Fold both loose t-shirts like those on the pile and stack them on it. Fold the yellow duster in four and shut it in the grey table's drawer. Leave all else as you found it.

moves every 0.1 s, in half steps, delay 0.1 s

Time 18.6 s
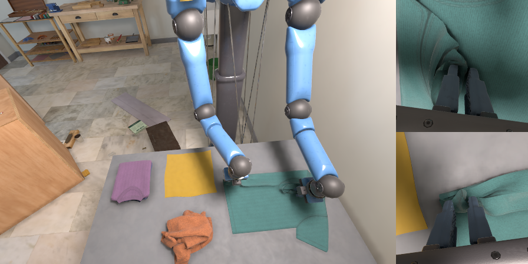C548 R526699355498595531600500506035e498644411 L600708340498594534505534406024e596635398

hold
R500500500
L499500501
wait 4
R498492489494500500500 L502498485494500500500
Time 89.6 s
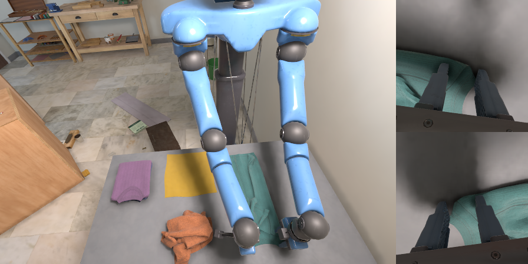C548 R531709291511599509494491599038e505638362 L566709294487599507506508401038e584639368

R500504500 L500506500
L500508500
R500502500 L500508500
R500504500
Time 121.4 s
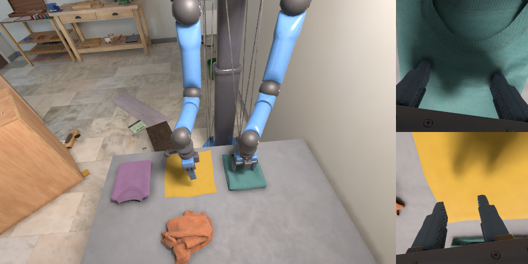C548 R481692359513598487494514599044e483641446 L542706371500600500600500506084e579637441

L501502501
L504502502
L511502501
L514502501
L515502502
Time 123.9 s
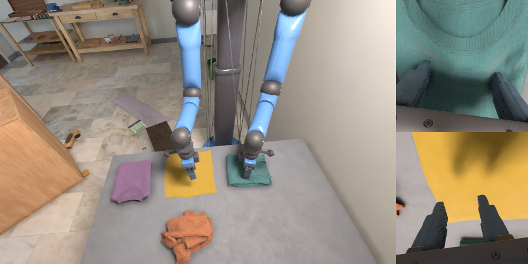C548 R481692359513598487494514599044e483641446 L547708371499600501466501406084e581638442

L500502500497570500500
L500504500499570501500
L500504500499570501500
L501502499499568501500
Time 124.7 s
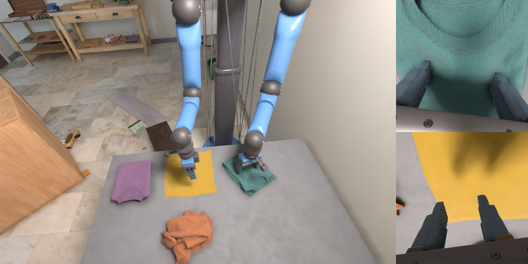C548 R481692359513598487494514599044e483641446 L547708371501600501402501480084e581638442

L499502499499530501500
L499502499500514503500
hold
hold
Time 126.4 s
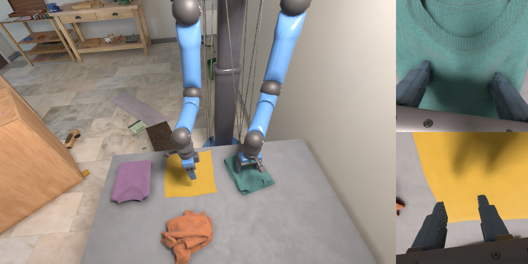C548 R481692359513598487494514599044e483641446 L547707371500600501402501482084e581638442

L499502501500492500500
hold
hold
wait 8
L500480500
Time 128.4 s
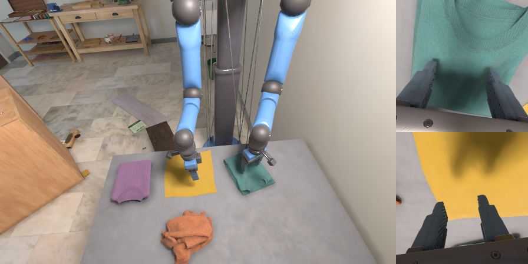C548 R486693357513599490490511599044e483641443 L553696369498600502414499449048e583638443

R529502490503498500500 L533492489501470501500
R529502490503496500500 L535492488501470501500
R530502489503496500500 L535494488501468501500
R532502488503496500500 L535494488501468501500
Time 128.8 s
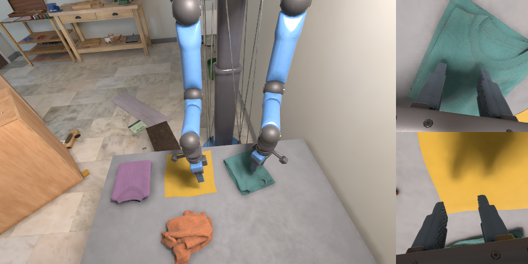C548 R491693355513599492488509599044e485640439 L559695367496600503427499432044e585638442

R532502488503496500500 L535496488501470501500
R529502490 L530498489501470501500
R527502492503496500500 L526498490501470501500
R526502490503496500500 L522498491501470501500
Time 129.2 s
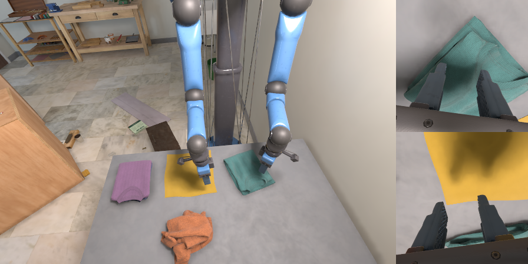C548 R498694353513599495486507599044e486639435 L566694365494600503445499417044e587638441

R525500489503494500500 L519500491501468501500
R523500490503494500500 L519500491501468501500
R525502491503494500500 L520500493500470503500
R526502490503494500500 L520500493500470503500
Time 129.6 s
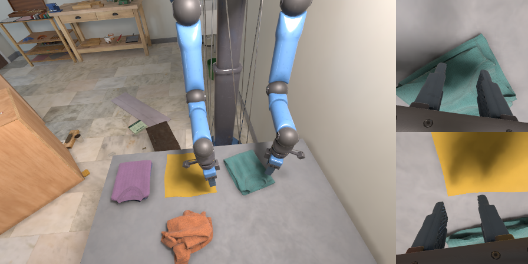C548 R504694351512599498482505598044e488638431 L571694363492600502466499406044e588638441

R525502491 L517500492501468501500
R525500489501496499500 L516500494501468501500
R525500489503494500500 L516498494499470501500
R523502490503494500500 L515498492499470501500
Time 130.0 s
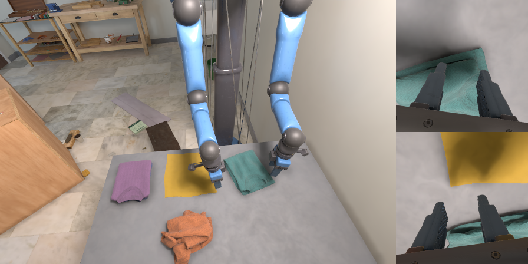C548 R509695348512599500478503598044e490636427 L575694361490599500490499401044e589638441

R525502489503494500500 L515500492500468503500
R525502489503494500500 L515500492501468501500
R525500489503494500500 L516500494501470501500
R520500493 L512500495500476503500
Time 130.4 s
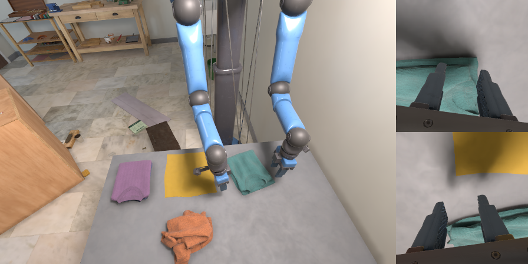C548 R515695346512599503473500596044e492634422 L578694359489599497517499401044e590638441

R513500494500498500500 L507500496499484501500
R506500497500498500500 L504498499500492500500
hold
L499500501
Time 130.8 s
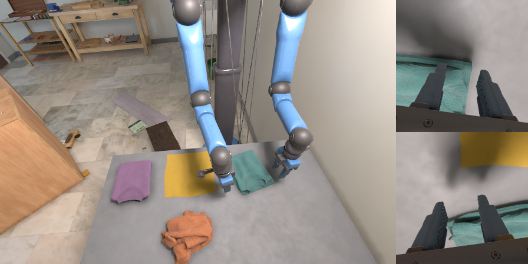C548 R517695345512599504472500596044e493633421 L580694359488599496524499403044e591638441

hold
hold
hold
hold
R500498503
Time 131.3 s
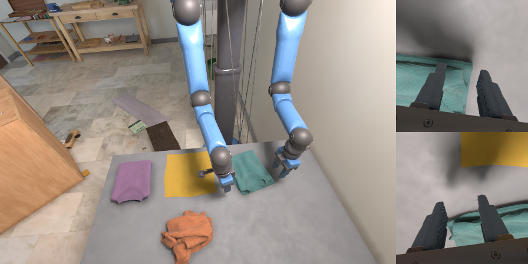C548 R517695345512599504472500596044e493633421 L579694359488599496524499403044e591638441

hold
hold
hold
R517500498503498500503 L493500495503498500503
R534500496507498502500 L486500494507496502500
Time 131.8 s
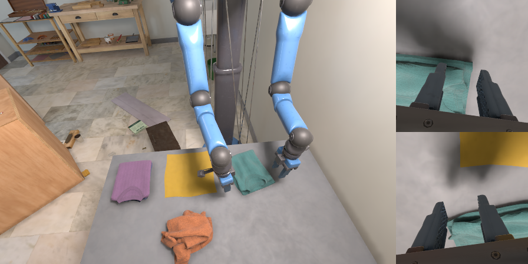C548 R517695345512599504472500596044e494633420 L579694359488599497524499403044e591638440

R550502496510498502500 L481502490508494503500
R560504495511496503500 L475506487510492505500
R557506495511494503500 L475510490512492505500
R550508496513496502500 L479512492514492506500
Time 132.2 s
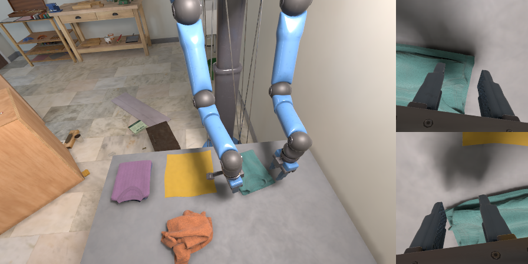C548 R530696344509599513468491594047e500627412 L574696356485599504530509405047e589636434

R538510498513496502500 L482514495512492505500
R528512499511496503500 L486518496511492503500
R521524500507498502500 L492528500507496505500
R516536499 L494536500
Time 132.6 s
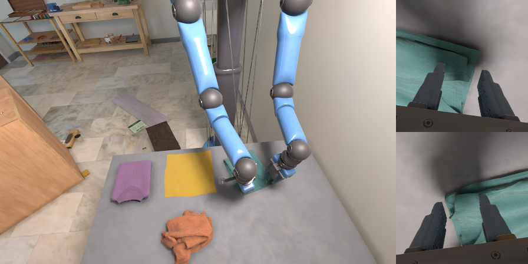C548 R537699344506598521466483593047e506618402 L571699355482598511534517407047e589633428

R508536500 L497536500500500500500
R503530500 L497528500
R500518500 L499516501
hold
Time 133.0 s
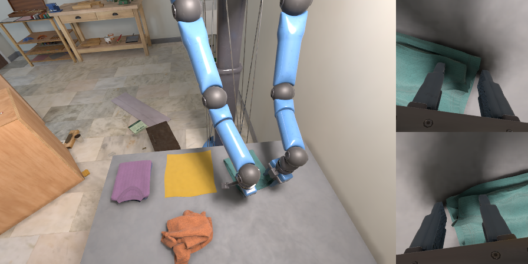C548 R538707344507597521467482592047e509613398 L570707355481597512534518408047e588633426

hold
hold
hold
hold
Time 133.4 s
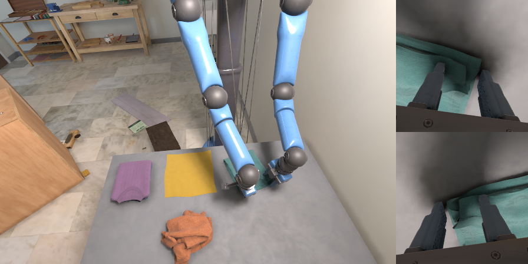C548 R538707344507598521467482593047e509613398 L570707355481598512534518408047e588633426

hold
R500502500 L500502500
R500506500 L500504500
R500506500 L500506500
R500506500 L500506500
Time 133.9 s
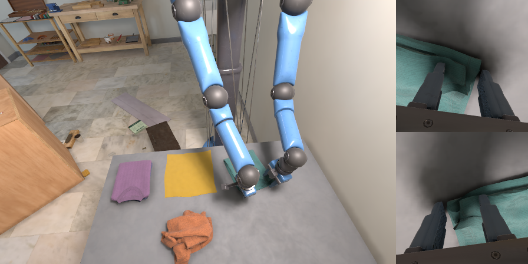C548 R538708344507598521467482593047e509612397 L570708355481598512534517408047e588633426

R501506499 L500504500
R500506500 L500504500
R499506501 L500504500
R499506501 L500504500
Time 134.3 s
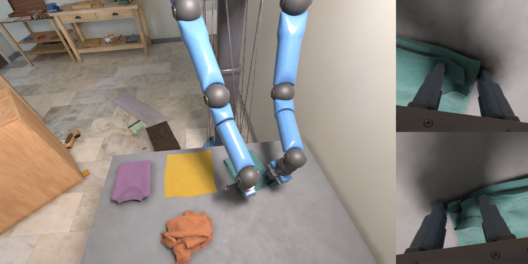C548 R539709344507598521466483593047e510609394 L570709355481598512534518408047e588632426

L500504500
hold
hold
hold
Re505474482
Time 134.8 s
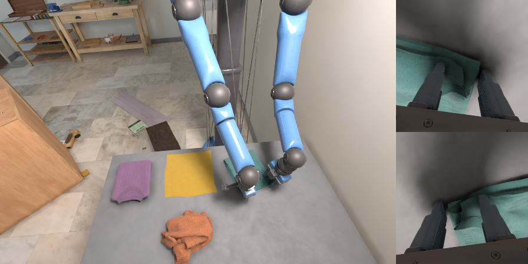C548 R539709344507598521467483593047e510608393 L570709356481598511534517408047e588632426

Re508464476
hold
hold
hold
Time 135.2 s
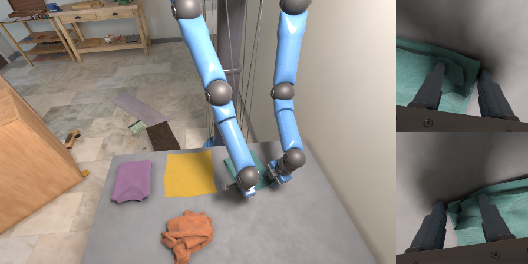C548 R539709344507598521467483593047e512603390 L570709356481598511534517408047e588632426

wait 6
L500504497
L500508497
R499504501
hold
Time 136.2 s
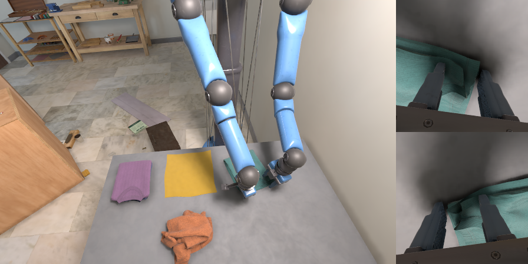C548 R539709344507598520467483593047e512603390 L570709356481598511534517408047e588632426

hold
R499506501
hold
R500508503500500500492 L500508500500500500495
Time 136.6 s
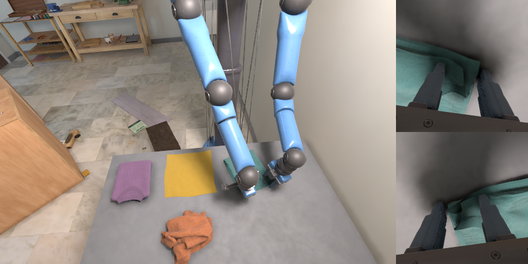C548 R539709344507598520467483593047e512603390 L570709356481598511534517408047e588632426

R498506504 L499508501
R497506508501500499490 L498506504501500501488
R497506505503500500493
R497506505501500501490 L498506507500500500492
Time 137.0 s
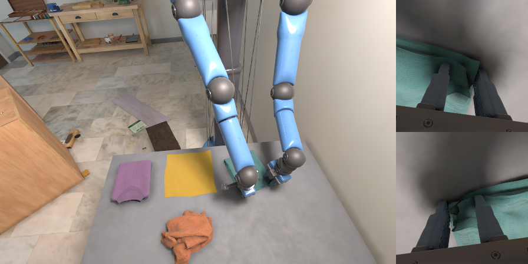C548 R538709344507598521466483593033e513598387 L570709356481598511534517408035e588632426

R498508507 L498506507500500500500
L497506505
R498506504
L500506503
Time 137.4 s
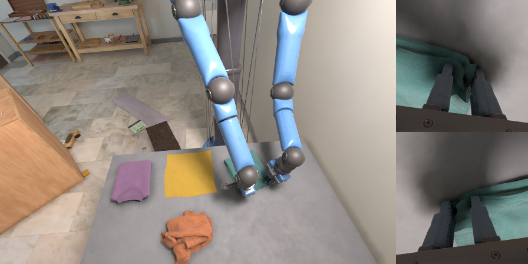C548 R538709345507598521466483593027e513598387 L570709357481598511534517408028e588633427

hold
R498506504500500500503
R498506504500500500493 L500506503500500500493
L500506506
R499506501500500500490 L500506506500500500493
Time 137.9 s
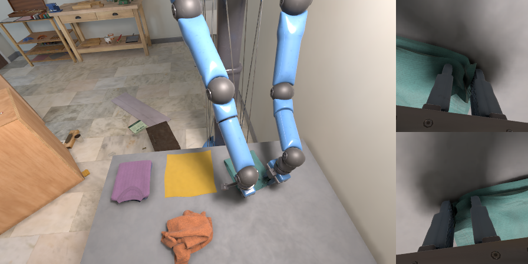C548 R538709345507598521466482593029e513598387 L570709357481598511534517408028e588633428

L498506504
hold
hold
hold
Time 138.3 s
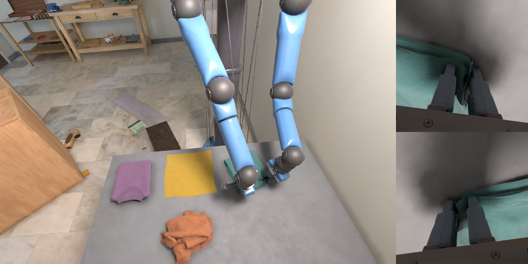C548 R538709345507597522466482592020e513598387 L570709358481598511534517408021e588633428

hold
R500506500500500500490 L500508500500500500490
R501508499500500500490 L500508500500500500490
R501508499499500501490 L501506501500500500490
R500506500
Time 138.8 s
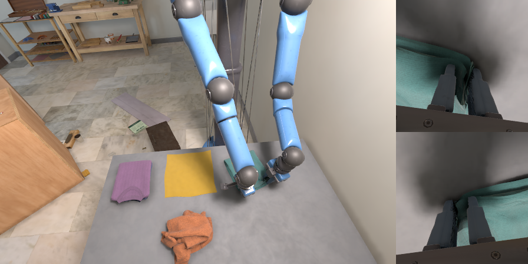C548 R538709345507597522466482592012e513599388 L569709358481597511534517408013e588633428

R499508499499500499494 L501508499500500500494
R500508497499500499495 L501508499501500499494
L501508499501500499494
R500510500
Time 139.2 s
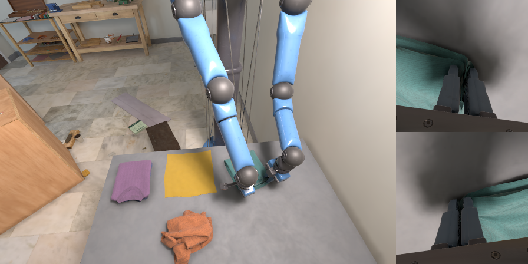C548 R538709345507597521466482592008e513598387 L569709358481598512534518408011e588633428

L501510501500500500500
L501508501
hold
hold
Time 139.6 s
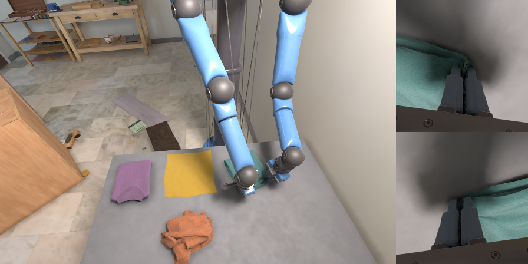C548 R538709345507597522466482592007e513598387 L569709357481598511534517408007e588633428

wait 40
R500506500 L501506501
R500494500e498496507 L501492501e500484503
R500476500e498476507 L501474501e500464500
R500458500e500458503 L503460500e500454500
R500450500e501452499 L500452500e501456501
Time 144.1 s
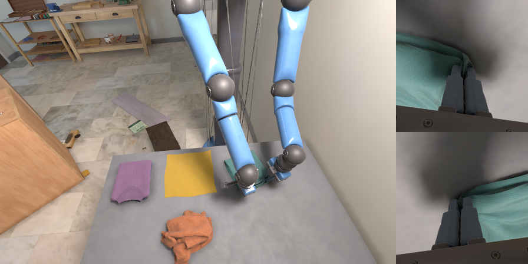C548 R538702345507597522466482592006e513592387 L570702357481597512534518408006e588627428

R500450500e501454499 L499450501e500456500
R500458503e498464504 L499460501e499456499
R499476501e498480507 L500476500e500470497
hold
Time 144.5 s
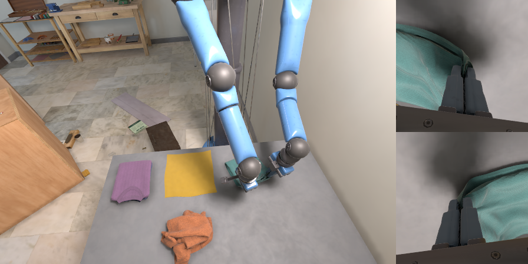C548 R538695345507598521466483592006e512584388 L570695358481598511534517408006e588618428

R500500500
hold
hold
hold
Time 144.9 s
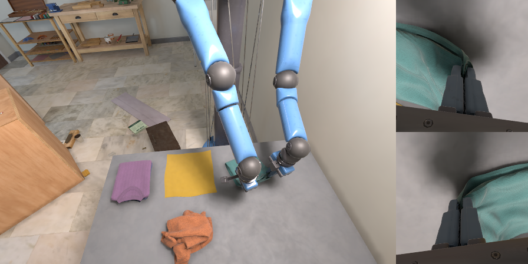C548 R538695345507598521466483592006e513583387 L570695357481598512534518408006e588618428

hold
hold
hold
hold
R500500500
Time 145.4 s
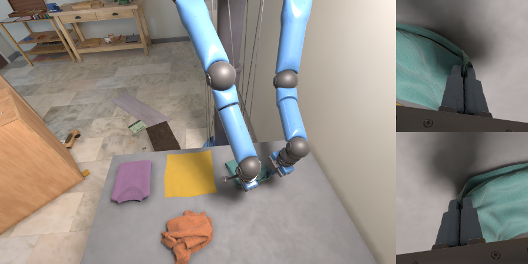C548 R538695345507598521466483592006e513583387 L570695358481598511534517408006e588618428

R500502500
R501502499
R501502499e490538525
Re489544529
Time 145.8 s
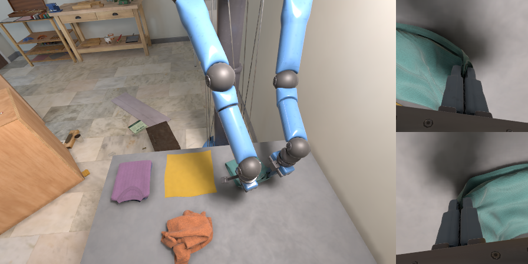C548 R538695345507598521466483592006e512588390 L570695357481598511534518408006e588618428

R499500501e489544529
R498498504e490538528
R497498505e492530524
R498498504
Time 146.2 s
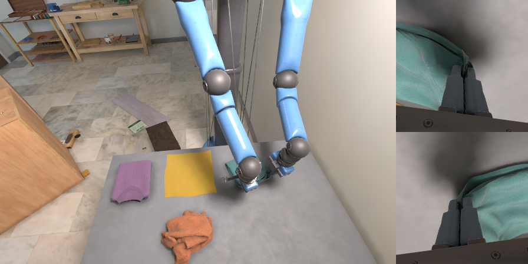C548 R538695345507598521466483592006e509596397 L570695357481598511534518408006e588618428

hold
R500498500
hold
hold
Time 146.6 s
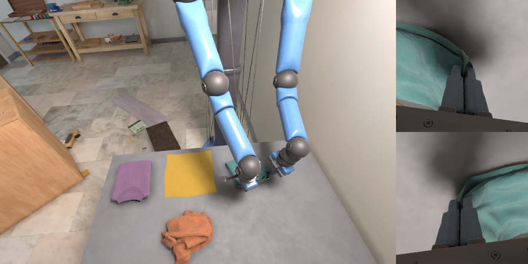C548 R538695345507598521466483592006e509598397 L570695357481598511534517408006e588618428

hold
hold
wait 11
R500494503495500497500 L498492504493500498500
R498484510489500497500 L498484510488500495500
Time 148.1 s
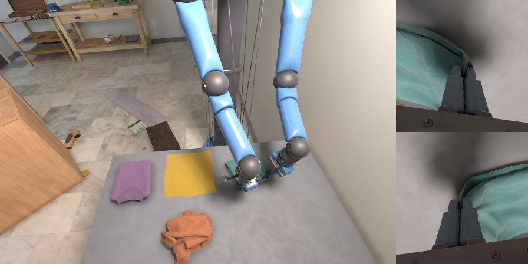C548 R538695345508598519466484593006e508601400 L570695358482598510534515407006e588619430

R493474519485500495500 L493474517483500493500
R492464524481500493500 L492466521481500493500
R492462526476500492500 L492464521478500493500
R492456526475500490500 L492458524476500492500
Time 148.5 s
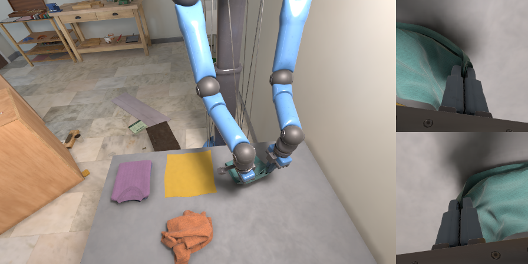C548 R536688350513599505466500594006e500616420 L568688361487599495535500406006e588624443

R490450531475500490500 L490450528474502492500
R488446535474500492500 L488446532472500490500
R487442539474500492500 L487442536475500490500
R487436539475500490500 L487438539475500490500
